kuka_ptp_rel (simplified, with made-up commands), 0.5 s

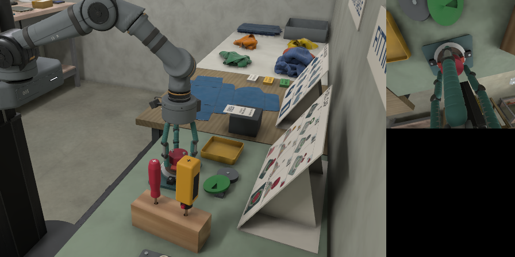R joints 29 -44 59 74 -15 56 -29, 641 38 64, 0 -1 -100, 50 -87 1, 74. Torso joints 815. Base. Camera 959 -800 646, -27 84 -47, 95 33 3

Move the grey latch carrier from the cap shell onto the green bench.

PTP_REL {A1 -0.05, A2 0.02, A3 1.35, A4 -0.15, A5 0.37, A6 -1.39, A7 0.48}
GRIP(34.0)
